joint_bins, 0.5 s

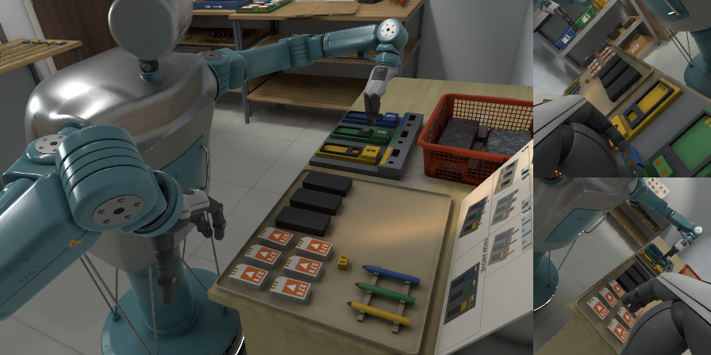R joints 98 69 -44 104 127 -103 -49, 449 -311 951, 0 0 -100, -11 99 0, 96, tips 15 -12 123, 21 106 124, 4 106 125. L joints 96 71 -64 78 120 -97 -80, 525 412 835, 1 -1 -100, 4 100 -1, 10, tips 16 -29 124, 16 -63 125, 7 -45 62. Torso joints 101. Base. Camera 734 -608 1317, -40 74 -54, 90 42 -9

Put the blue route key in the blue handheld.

127 128 128 128 128 128 127 255 128 128 128 128 128 128 128 128 128 140 121 123 35 109 87 56 0 128 128 128 128 128 128 128 128 128 129 128 128 128
